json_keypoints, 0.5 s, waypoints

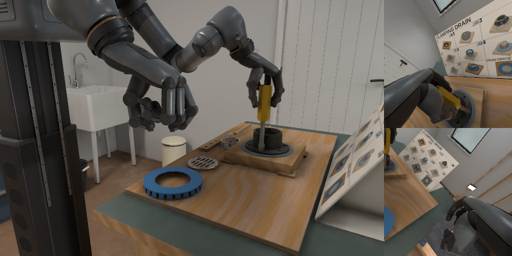R 483 -204 204, 0 0 -100, 99 16 0, 9, tips 17 29 107, 25 64 109, 6 44 75, -13 40 67. L 567 185 193, 2 0 -100, -77 -64 -1, 33, tips 17 -22 123, 26 -71 125, 6 -72 125, -13 -40 67. Base. Camera 691 -535 319, -41 87 -27, 91 42 0
{"right": {"points": [481.9, -204.2, 323.8, 468.3, -206.6, 203.7, 496.7, -201.9, 203.9], "thumb": [17.0, 28.6, 107.5], "index": [25.5, 64.0, 109.3], "middle": [5.6, 43.9, 75.0], "ring": [-13.1, 40.4, 66.8]}, "left": {"points": [564.4, 185.0, 313.4, 546.1, 167.8, 193.1, 587.2, 201.7, 193.8], "thumb": [16.8, -21.8, 123.4], "index": [25.8, -71.4, 124.5], "middle": [5.6, -71.8, 124.6], "ring": [-13.1, -40.4, 66.9]}, "base": [0.0, 0.0, 0.000]}

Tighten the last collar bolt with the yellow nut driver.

{"right": {"points": [481.2, -203.4, 324.3, 467.6, -205.8, 204.2, 496.1, -201.1, 204.4], "thumb": [16.9, 28.6, 107.4], "index": [25.6, 64.1, 109.5], "middle": [5.6, 43.9, 75.1], "ring": [-13.2, 40.4, 66.9]}, "left": {"points": [564.0, 185.4, 313.7, 549.9, 172.3, 193.4, 582.3, 198.8, 194.0], "thumb": [16.8, -28.8, 123.4], "index": [25.8, -67.4, 124.5], "middle": [5.6, -66.8, 124.6], "ring": [-13.2, -40.6, 67.0]}, "base": [0.1, 0.0, -0.001]}
